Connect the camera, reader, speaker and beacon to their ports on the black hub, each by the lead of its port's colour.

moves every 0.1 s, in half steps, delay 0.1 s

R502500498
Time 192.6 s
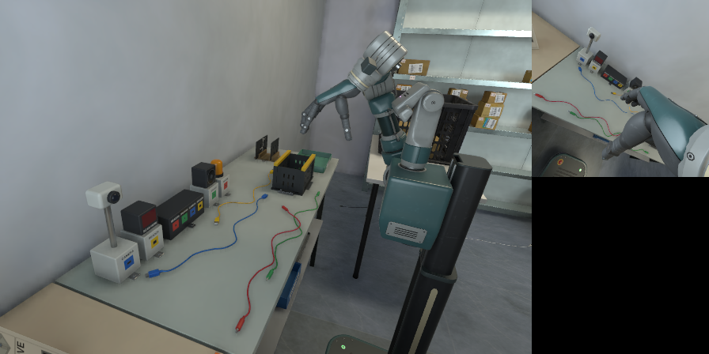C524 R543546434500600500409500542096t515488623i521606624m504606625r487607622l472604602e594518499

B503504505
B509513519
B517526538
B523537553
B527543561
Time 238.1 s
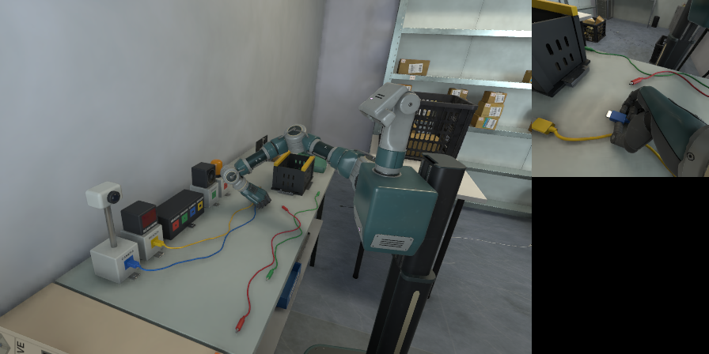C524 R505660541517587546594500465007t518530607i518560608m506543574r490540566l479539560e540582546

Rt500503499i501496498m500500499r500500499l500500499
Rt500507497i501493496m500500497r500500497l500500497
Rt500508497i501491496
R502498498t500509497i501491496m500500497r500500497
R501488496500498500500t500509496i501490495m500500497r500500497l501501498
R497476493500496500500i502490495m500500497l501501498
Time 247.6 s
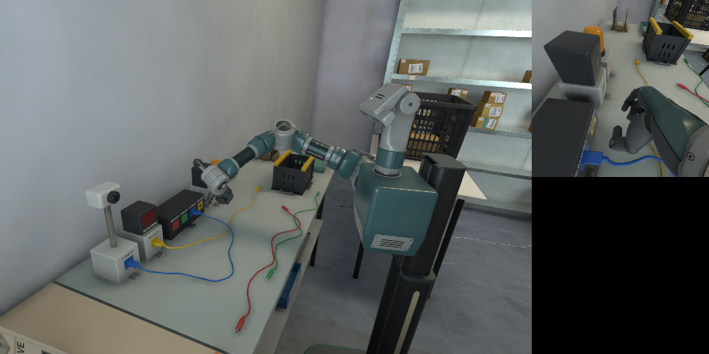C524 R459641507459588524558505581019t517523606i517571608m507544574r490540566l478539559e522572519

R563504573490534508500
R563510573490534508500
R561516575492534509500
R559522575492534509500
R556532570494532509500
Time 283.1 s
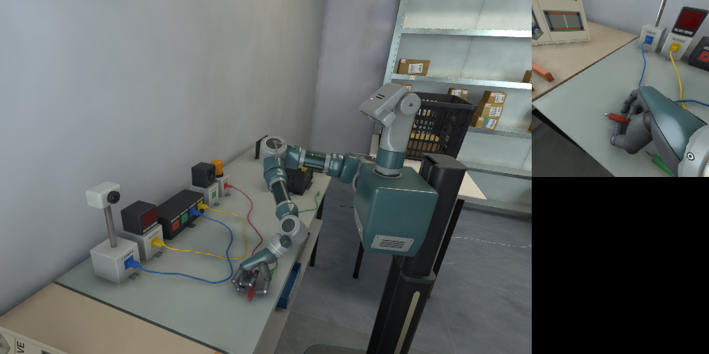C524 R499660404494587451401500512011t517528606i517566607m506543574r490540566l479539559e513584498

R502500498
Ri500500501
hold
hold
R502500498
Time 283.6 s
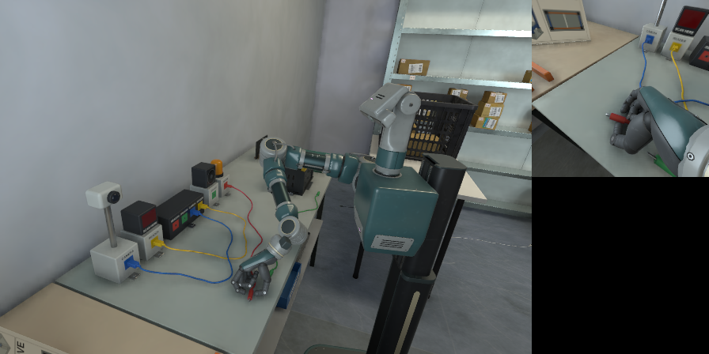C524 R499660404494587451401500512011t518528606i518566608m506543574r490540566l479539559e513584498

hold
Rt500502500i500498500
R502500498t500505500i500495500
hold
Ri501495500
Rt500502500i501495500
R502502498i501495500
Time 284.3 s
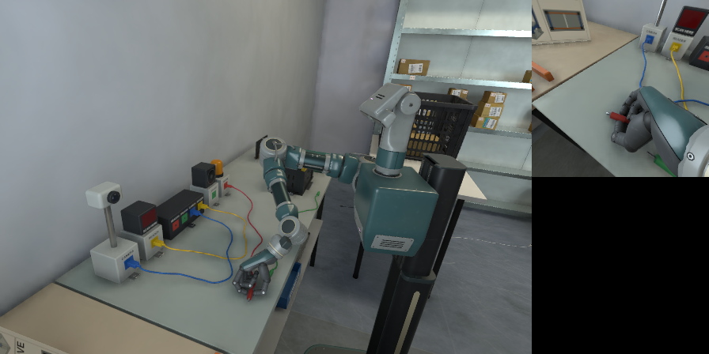C524 R499660404494587451401500512004t518533606i518560608m506543574r490540566l479539559e513584498

R502504498t500502500i500495500
Rt500499499i500499499
Rt500502498i500497498m500500498r500500498l500500498
Rt501504497i501496497m500500497r500500497
Rm500500497l501500497
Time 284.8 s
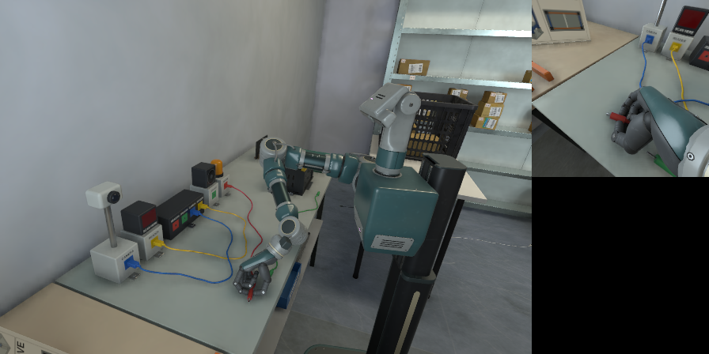C524 R499660404494587451401500512002t518534605i519557607m506543573r490540564l479539558e513584498

R502500498t500506498i501494498m500500497r500500497
R502492500500502500500i501493497m500500497r500500497l501501498
R500480502500504500500t500506498m500500497l500500498
R489466512502512500500i501493497m500500497r500500497l500500498
R481456525502522500500t500503499i500496499m500500497l500500498
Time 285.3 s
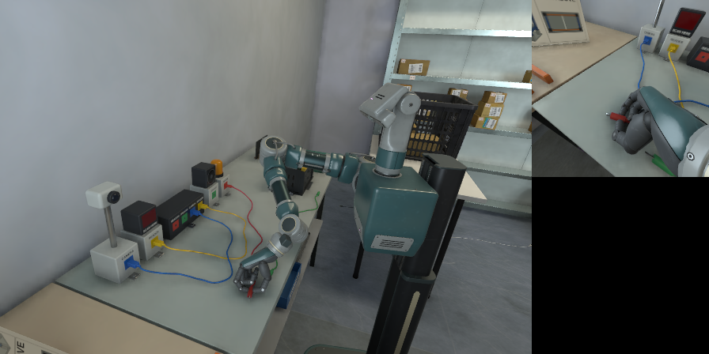C524 R499657405493587452401500515001t518534606i519557607m506543568r490540561l479540555e514583498

R476458532500530500500m500500497r500501497l500501498
R470468537500536500500
R468478539500536500500i501496498m500501499l500501499
R468482537500536500500r499502500
R468486539500536500500
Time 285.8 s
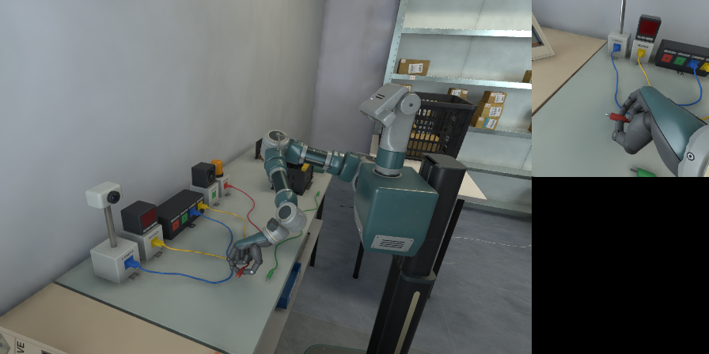C524 R489648416478587456411501546002t517534606i518557608m506544565r490541558l479541552e515578501

R468488539502536500500
R468490539502536500500
R468492537502536500500
R468494537500538500500
R467494536500536500500
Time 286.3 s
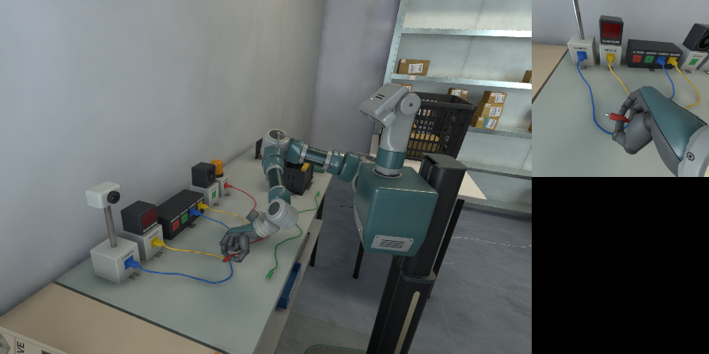C524 R480646427465588467432500573002t517534606i519557608m506544565r490542558l479541552e515578501

R466496538502536500500
R466498538502536502500
R466498538500536502500
R464498538500536500500
R464500538500536500500
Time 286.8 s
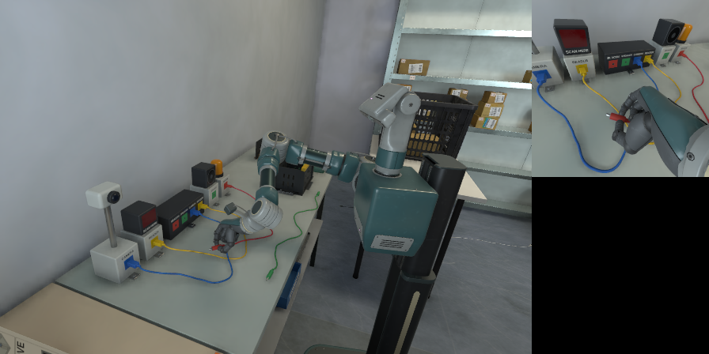C524 R469645438455587480460500592002t517534606i519557608m506544565r490542558l479541552e515579500

R464500538500536500500
R462500538502536500500
R462500538502536500500
R462504539500536500500
R459504541500536500500
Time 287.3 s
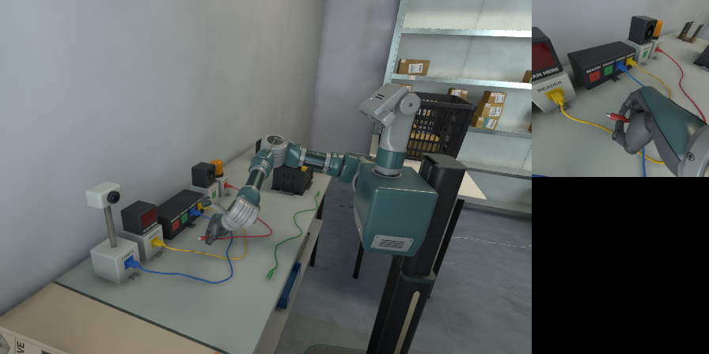C524 R460645449452588495489500599002t517534606i519557608m506544565r490542558l479541552e514582498

R458504541502536500500t501502499i501496497
R456504538502536502500
R456506540500534502500
R454508540500532500500
R457508534500528500500
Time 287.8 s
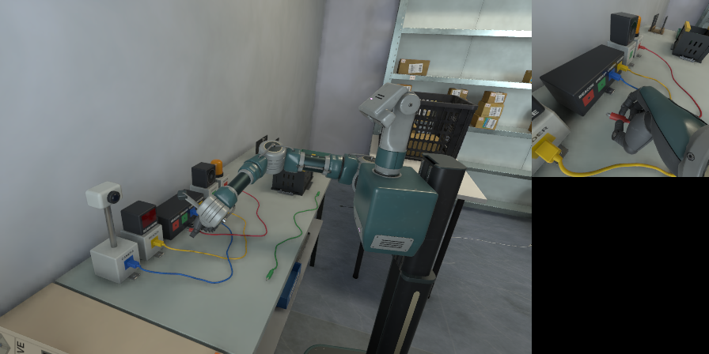C524 R447647461453587511522500597002t518534606i519557608m506544565r490542558l479541552e513586494

R462508527500520500500
R472506517500512502500
R484504509
R493502505e499516496
R498500502502500500500e499520496
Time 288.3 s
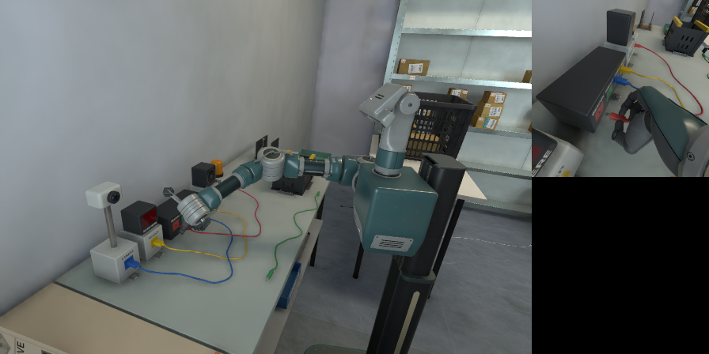C524 R439649467455587517535500594002t518534606i519557608m506544565r490542558l479541552e512591487

hold
hold
hold
hold
R500498500
R496498501498500498500e499510494
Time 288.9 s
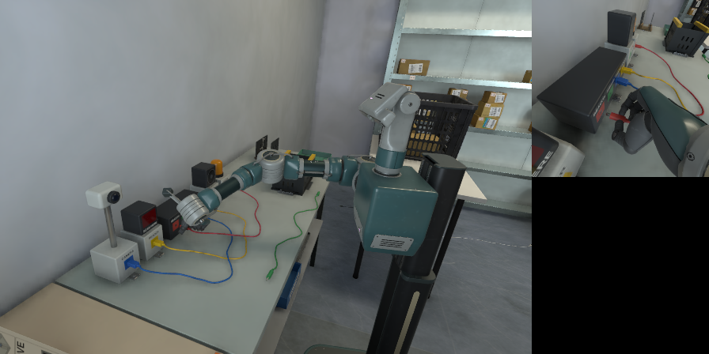C524 R439649467455587518535499593002t518534606i519557608m506544565r490542558l479541552e512592487

R494498501
R496498499
R496498499
R496498501
R493498503
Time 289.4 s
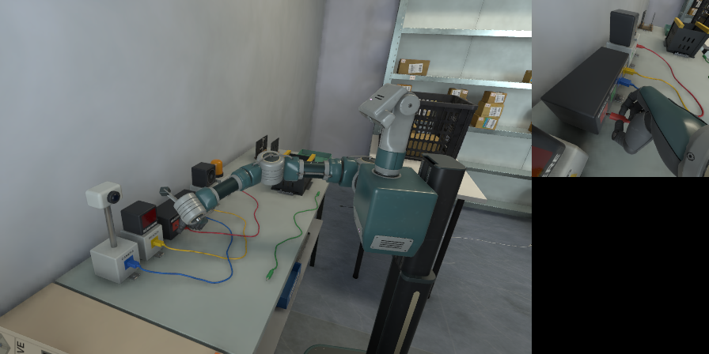C524 R437649468456588517535500593002t518534606i519557608m506544565r490542558l479541552e512594486

R493498503500502500500
R494500501
R496500499500502500500
R498498500
Re500512492
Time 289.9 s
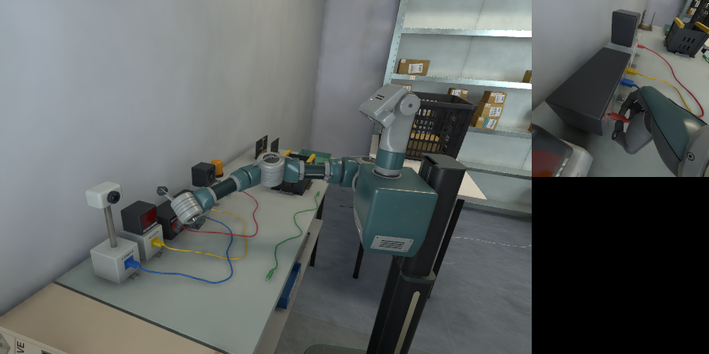C524 R435649468456588518537500593002t518534606i519557608m506544565r490542558l479541552e512594484

Rt500503499i500495498
Rt501504499i501494497m500500499r500500499
Rm500500498r500501498l500501499
Rt501506498i501493496
R500500500500502500500t501509496i501491495
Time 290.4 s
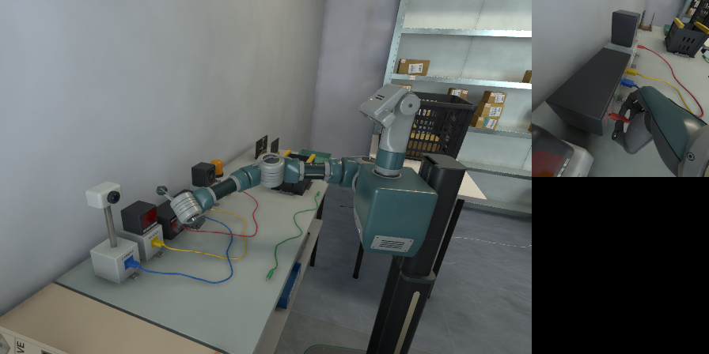C524 R435649468456588518537500593002t518534606i519557608m506544563r490543557l478542552e512595484

R496500501t502515492i503485491m500500501r500499500
R492498500500504500500t503520488i504481487
R487498502500506500500m500501500r500500499
R485498501500506500500t503520489i504480486r500501499
Ri505480486
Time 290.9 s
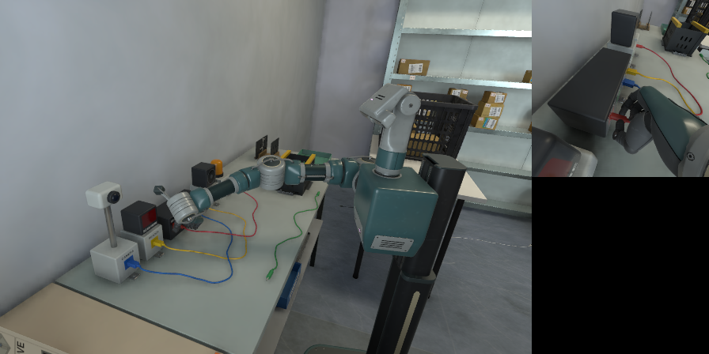C524 R433649469458588519541500591000t516536605i519558608m506545564r490543556l478542551e512596478

Ri505479485m500500499
hold
hold
R498496500502498502500
R502498500502496502500
R506498499500496500500
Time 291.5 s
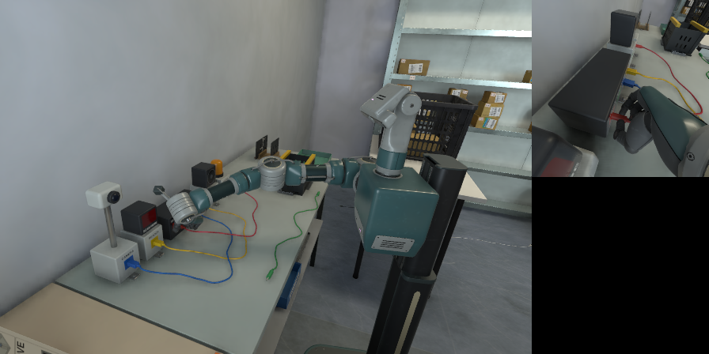C524 R433649469456588520540500592000t516536605i518558608m506545563r490543556l478542551e512596479

R506498499
R507498497
hold
Rt503515492i504483488l500500499
Rt502511494i503486491m500500499r500501498
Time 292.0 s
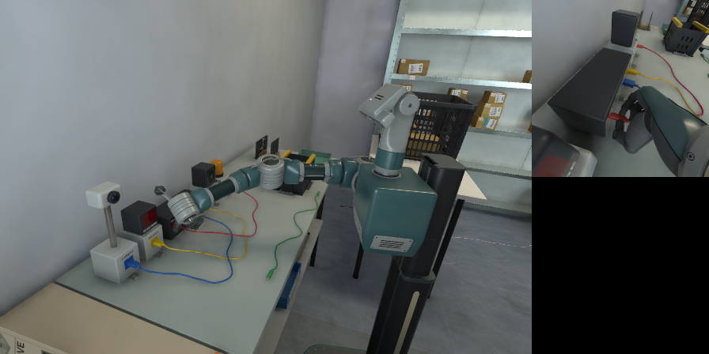C524 R434649469456588519539500592001t518535606i518557608m506545563r490543556l478542551e512595481

Rt502508496i502489493r500501499
hold
R504496499
R505496497
hold
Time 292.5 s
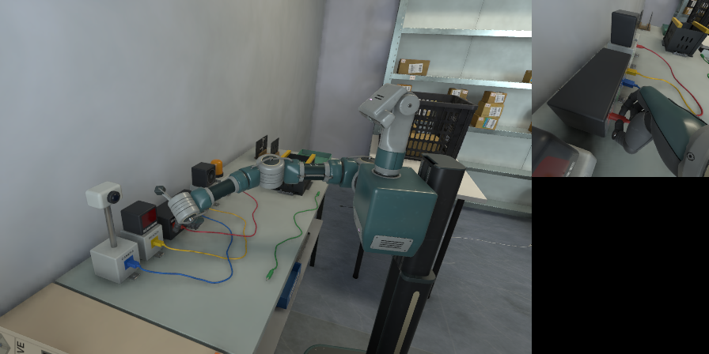C524 R434649469457588519539500592001t518535606i518557608m506545562r490544555l478542550e512595482

Rt502511495i503488492m500500501r500499500
Rt501513494i503486491
Rt502515492i504484489
R502498498t502518490i504482487
R496498501t503520488i505480485
R494496501t501511495i502489494
R494496501t501500500i500499500
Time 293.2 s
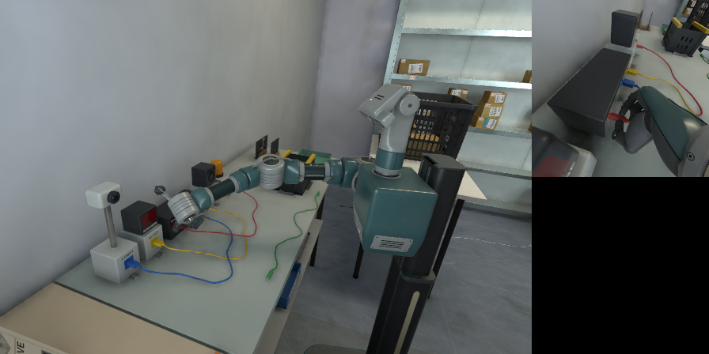C524 R434649469457588519539500592001t517535606i518557608m506545563r490543555l478542550e512595481

Rt501498500i500501500
Rt501497500i500501499
Rt501497501i500501499
Rt501497500i500502499
Rt500497500i499506500m500499504r500499504l501498502
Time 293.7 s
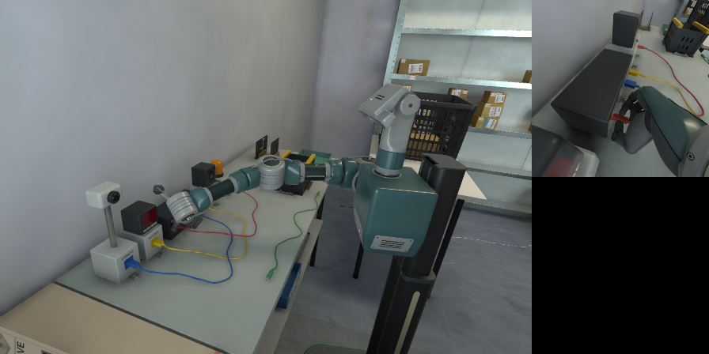C524 R432649469457588519539500592005t518532606i518559608m506545563r490543555l478542550e512595480

Ri499506500m500498507l501498505
Ri499504500m500498507r500498507l500499504
Ri500501500m500500507r500499504l500499506
R504500499i500499500m500500505
R507500497r500500502l501499504
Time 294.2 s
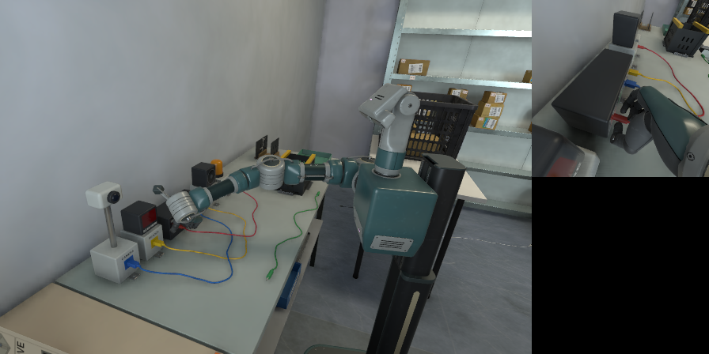C524 R432649469457588519539500592010t518530606i517565608m506543570r490541562l478540555e512595480

R511496496500498500500m500500502
R518488493r500500502
R533480488500492500500t499496500i499504500r500500502
R553476478500480500500
R566474472500470500500r500500502
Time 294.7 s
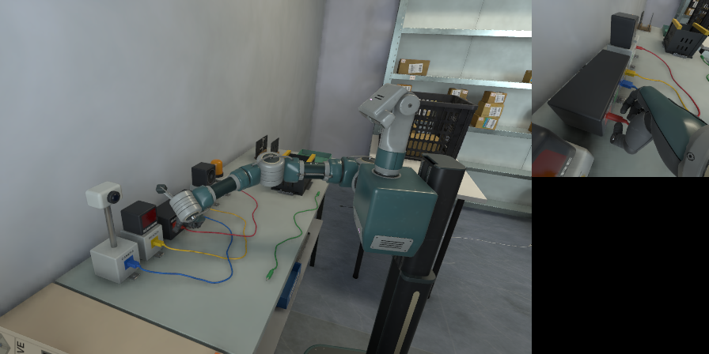C524 R436647467456588517536500593010t518529606i517565608m506543574r490541564l479539559e512593485

R573480469500466500500e509462561
R575486468500464500500
R574492467500464500500
R570496467500464500500
R567496468500462500500
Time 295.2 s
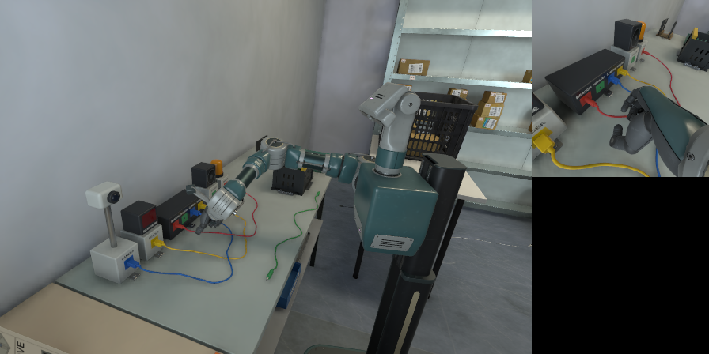C524 R457642458452588501503500600015t517526606i517568608m506543574r490541566l479539559e515583504

R567498468500462498500e511478529
R567500468500462498500e511464516
R567502468500464500500e510468512
R567502468500464500500
R565504468500462498500
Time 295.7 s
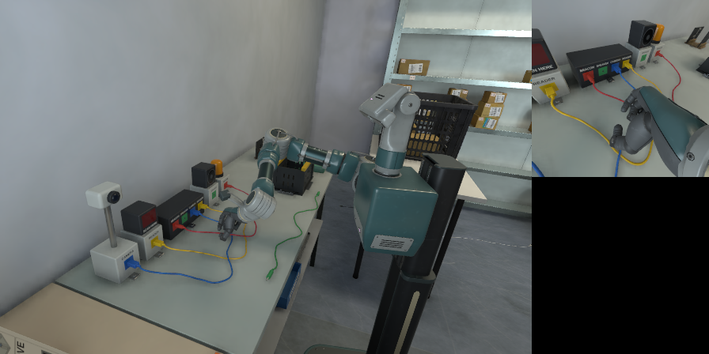C524 R475642450454588485468500595015t517526606i517568608m506543574r490541566l479539559e517576509

R563506467500462498500
R563508467500464500500
R563508467500464500500
R563508467500462500500
R563510467500462500500
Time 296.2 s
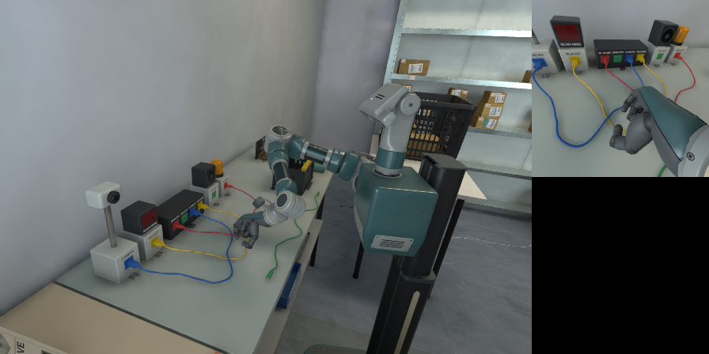C524 R490644442461588472440500580015t517526606i517568608m506543574r490541566l479539559e518576511

R561512467500462500500
R562516465500464500500
R560520465500464500500
R557522466500464500500
R548526471500470500500
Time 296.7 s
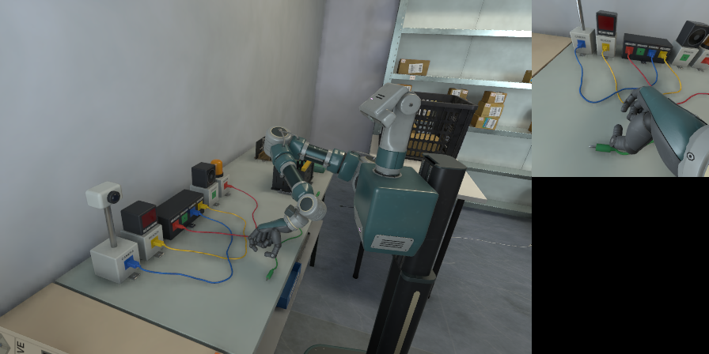C524 R507648433473588460416499555015t517526606i517568608m506543574r490541566l479539559e517577509

R536528474500478500500e491534494
R522524482500486500500e493528497
R510516490e496518499
R503508494500498500500e500508498
R503504496e500504502
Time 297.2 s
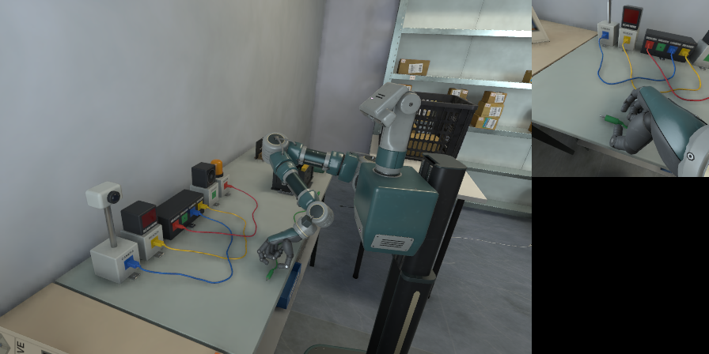C524 R515654427481588456408500539015t517526606i517568608m506543574r490541566l479539559e515583507

Re499500504
hold
R500500498500500500500
hold
hold
hold
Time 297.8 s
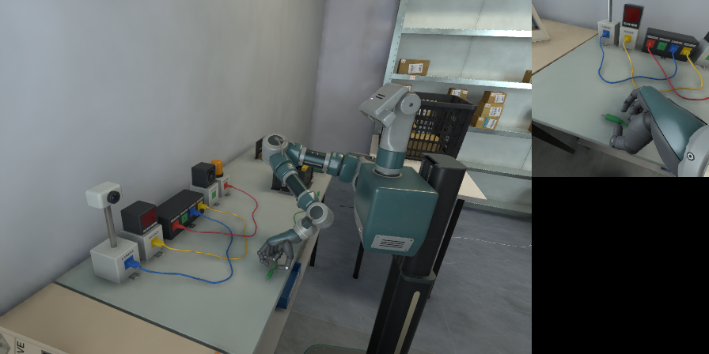C524 R515654427481588456408500538015t517526606i517568608m506543574r490541566l479539559e515583507

R500500498
R498500498
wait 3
R500502498t500501500i500498499
R498506498t500507498i501493497m500500498r500500498l500500499
R497510495t500502500i500498499m499500500r500499500l500500501
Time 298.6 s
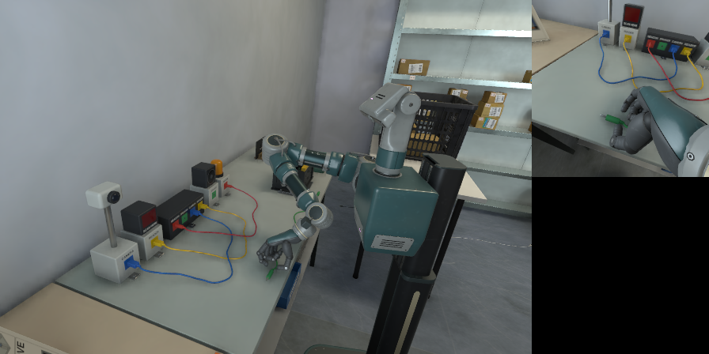C524 R515655427481588456408500538015t517526606i517568608m506543574r490541566l479539559e515583507

R497510493t501507498i501494498m500500498r500500498l500500499
R499510494t500499501i499502501m500500501r500500501l500500501
R499510494500502500500t500501500i500497500m500501500r499500500l500500499
R499510494t500497502i500503502m500500502r500500501l500500501
R499510494t500498501i500501501
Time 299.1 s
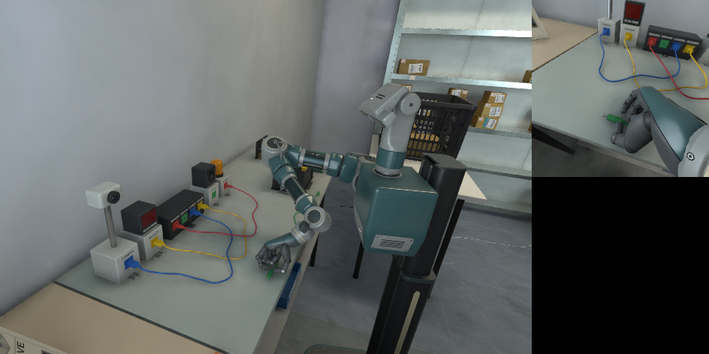C524 R513658426481588456408500539008t517530606i518564607m506544573r490540566l478539559e515586505

R500510492m500500501
R500510492
R502510492
R501510494
R502498500
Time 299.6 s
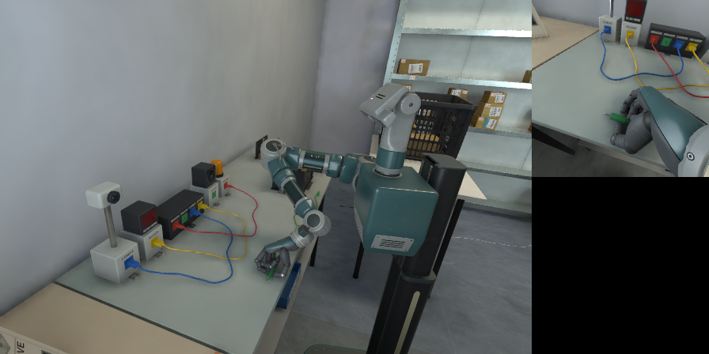C524 R513660425481587456408500539010t517529606i518565608m506543574r490540566l478539560e514588504

R502498500
hold
hold
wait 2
Rt500505500i500495500
R505498497
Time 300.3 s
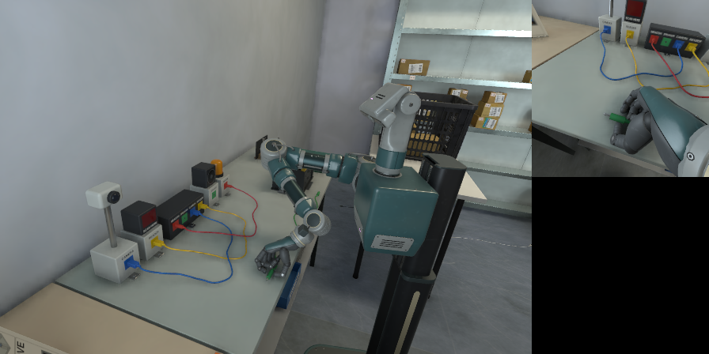C524 R513660425481588456408500539011t517529607i518565608m506544574r490540566l478539560e514587504

R505500497i500495500
Rt500502500i501495500
R502504498t500501500i501495500
Rt500501500i501495500
Rt500499499i500499499
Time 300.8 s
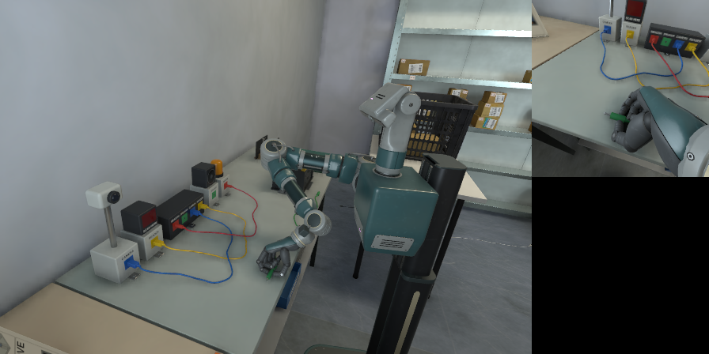C524 R514660425481588456408500539003t518533607i519558608m506543574r490540566l478539560e514588504

Rt500502498i500497498m500500497r500500498l501501498
Rt500504497i500496497r500500497
Rm500500497l501501497
R500500498t500506498i501493498m500500497r500500497l501500497
R498492498i501493497m500500497r500500497
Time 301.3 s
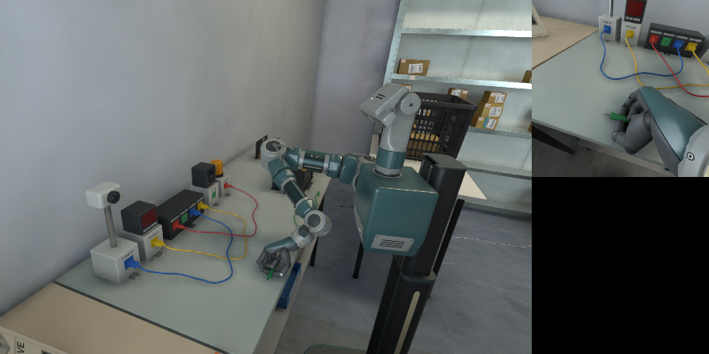C524 R514660425481588456408500539001t518534605i518558607m506544571r490540563l479540557e514588504

R495478495t500507498m500500497l500500498
R479458484500506500500t501505498i501495497m500500497r500500497l500500498
R458444474500512500500t501502499i501497499m500500497l500500498
R437440466500518500500m500500497r499501497l500500498
R424442463500522500500m500501498l500501499
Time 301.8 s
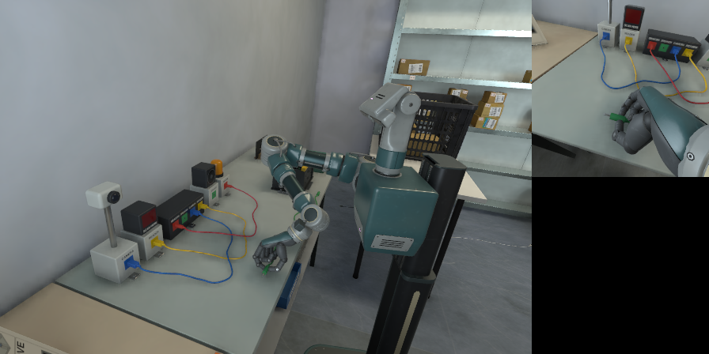C524 R508652422479588457410500543001t518534606i519557608m506544567r491540559l479540554e515583503

R417450464500524500500i500496498l500501499
R413454467500528502500
R414460473500532502500
R414466479500534502500
R417472488500534500500
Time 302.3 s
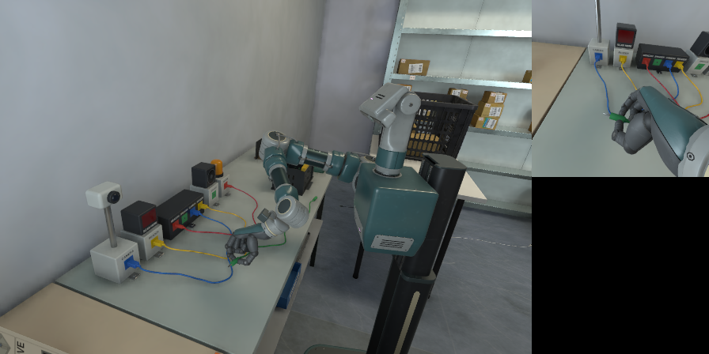C524 R485639414469588463423500564002t518534606i518557608m506545565r490541558l478541553e514577494

R422476495500534502500e495512462
R428480504500536502500e492538468
R434488516500538502500t500503499r500501500e491552472
R440494525500538500500e495538475
R447496533500536500500t500504498i501495497e498516477
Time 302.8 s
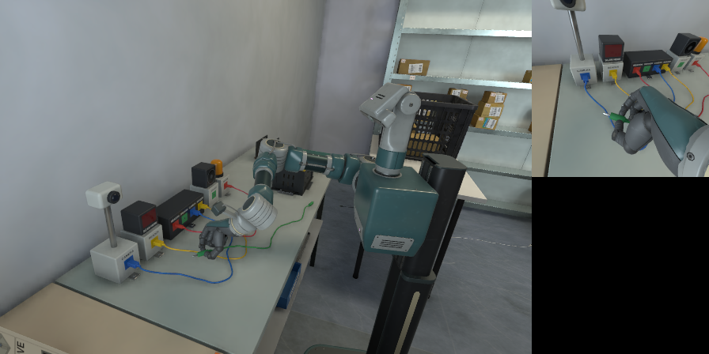C524 R462633415458588476452500587002t518534606i518557608m506545565r490541558l478541553e512584483

R454500540500536502500t500503499i501496498e499512484
R460504551502536502500
R466508561502536502500
R473512566500536502500
R479516575500536500500
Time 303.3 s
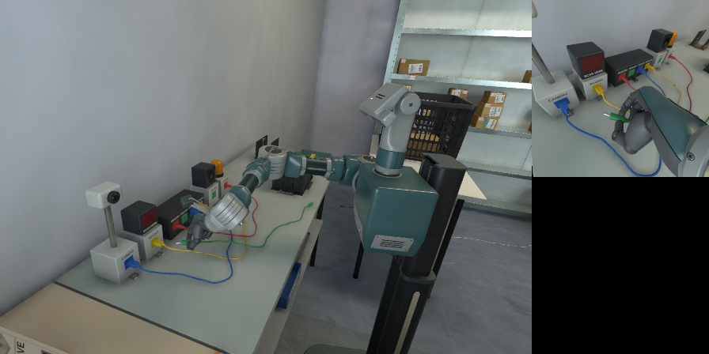C524 R450634429452587492483500599002t518534606i519557608m506545565r490542558l478541553e512587482

R484518582500536500500
R491522590500534500500e500504533
R494526593500532500500e501492535
R500526596500530500500e503486539
R502526596500528500500e505500548
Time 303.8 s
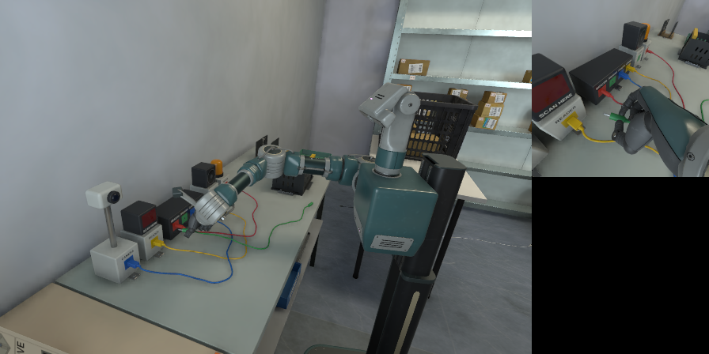C524 R446641453452587507515500599002t518534606i519557608m506545565r490542558l478541553e512587491

R502528594500526500500e505512548
R501530588500522500500
R497524569502516500500
R493520548502510500500
R493512525
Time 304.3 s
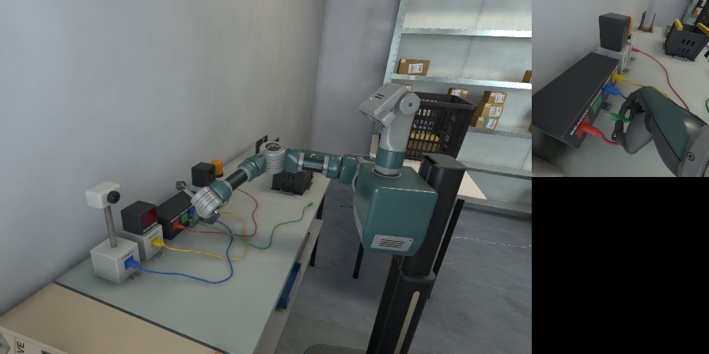C524 R446648476454587517534500594002t518534606i519557608m506545565r490542558l478541553e514590502

R494504509
hold
hold
hold
hold
hold
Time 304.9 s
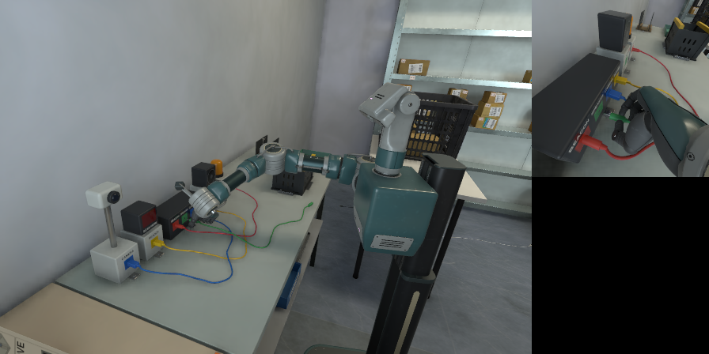C524 R444649479454587517535500594002t518534606i519557608m506545565r490542558l478541553e514590502

R498498500498502498500
R495498503499504496500
R495500503498504498500
R498500502500504498500
R496498501
